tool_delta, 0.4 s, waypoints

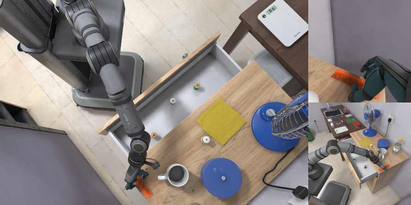R -51 1022 -139, 36 82 -45, -78 0 -63, 23, tips 13 14 91, 14 63 91, 5 37 61. Camera 1201, 1 98 18, 100 -1 0

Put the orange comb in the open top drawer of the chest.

R500499516501501500504t500498499i499505501m500500502
